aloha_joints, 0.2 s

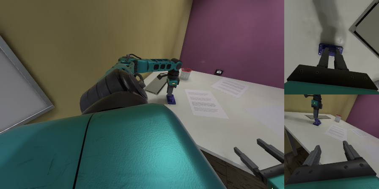R joints 55 18 -79 83 -69 18 -84, 483 148 114, 20 94 -26, 89 -6 45, 72. L joints 33 78 -38 73 81 -83 -27, 388 588 65, 0 0 -100, 30 95 0, 22. Torso joints 132. Camera 61 84 489, 19 77 -61, 97 -24 0
[0.573, 1.356, -0.662, 1.271, 1.416, -1.446, -0.472, 0.23, 0.960, 0.314, -1.376, 1.447, -1.202, 0.318, -1.474, 0.77, 0.132]

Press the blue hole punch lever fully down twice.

[0.552, 1.352, -0.667, 1.264, 1.419, -1.419, -0.476, 0.23, 0.960, 0.314, -1.376, 1.447, -1.202, 0.318, -1.473, 0.77, 0.132]
